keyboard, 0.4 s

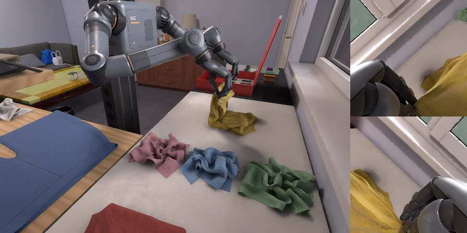R 170 268 702, 3 100 -1, 96 -3 -27, 0, tips 16 46 120, 24 56 124, 6 57 123, -13 54 121. L 255 272 903, 2 100 -3, -86 3 51, 0, tips 16 -44 122, 24 -56 125, 6 -56 124, -13 -50 121. Base. Camera 1199, 0 47 88, 100 0 0

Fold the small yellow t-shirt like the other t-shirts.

R> a36 f6 w16 q2 L> a35 f5 w16 e2
